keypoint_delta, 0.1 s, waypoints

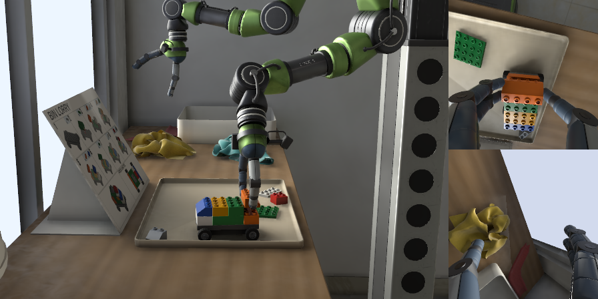R -229 199 1972, -58 81 6, -77 -57 27, 126, tips 0 -75 146, 12 74 147, -12 74 147. L 58 365 1199, -1 100 2, 9 2 -100, 57, tips 0 36 145, 12 -38 146, -12 -37 147. Base. Camera 453, 0 22 98, 100 -1 0

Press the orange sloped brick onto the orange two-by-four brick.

R500500500i500500500m500500500 L498508501501501513502501485t500466488i500530492m500530492 B501500500
